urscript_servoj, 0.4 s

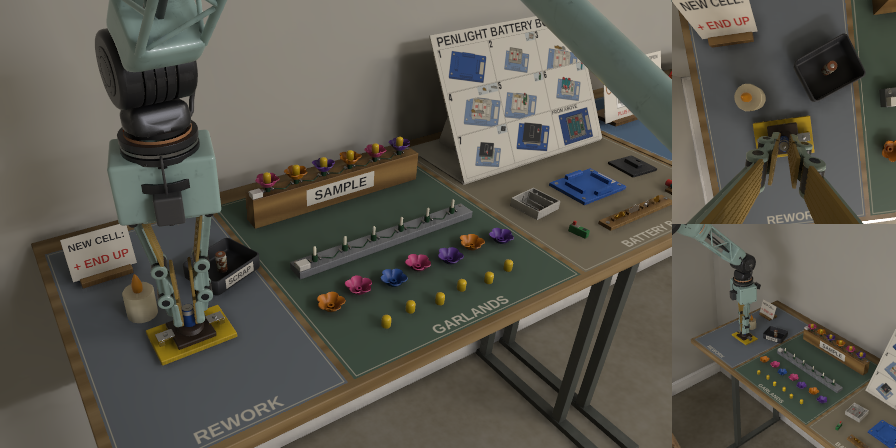R joints -3 59 75 0 46 -161, 980 45 57, 0 0 -100, -27 -96 0, 15. Torso joints 228. Camera 330 206 613, 71 -44 -55, -52 -85 1
servoj([-0.0474, 1.0353, 1.3007, -0.0019, 0.8084, -2.8175])
rq_move(233)
set_torso([0.228])

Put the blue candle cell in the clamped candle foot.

servoj([-0.0474, 1.0397, 1.3021, -0.0022, 0.8016, -2.8174])
rq_move(244)
